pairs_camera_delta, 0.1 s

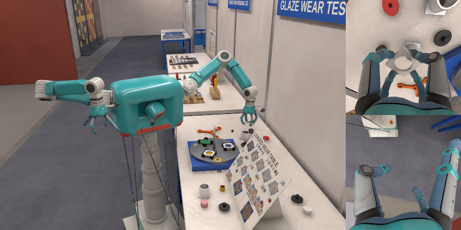R -343 66 1346, 4 92 39, -39 37 -84, 65, tips 0 -39 120, 95 0 110, 0 39 120, -95 0 110. L 504 50 1873, 4 92 39, 16 38 -91, 51, tips 0 33 123, 33 0 122, 0 -32 122, -32 0 122. Base. Camera 897, -4 -92 -38

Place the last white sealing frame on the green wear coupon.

R: position x=+2 y=+1 z=-1 rotation rx=+0.1 ry=+0.0 rz=+0.1 grip=-1 thumb thumb_x=+0 thumb_y=+0 thumb_z=+0 index index_x=+1 index_y=+0 index_z=-1 middle middle_x=+0 middle_y=+0 middle_z=+0 ring ring_x=-2 ring_y=+0 ring_z=-2 | L: position x=+1 y=+0 z=+0 grip=-15 thumb thumb_x=+0 thumb_y=-10 thumb_z=-3 index index_x=-15 index_y=+0 index_z=-5 middle middle_x=+0 middle_y=+15 middle_z=-5 ring ring_x=+15 ring_y=+0 ring_z=-5 | base forward=-2 left=-3 turn_left=+5.1
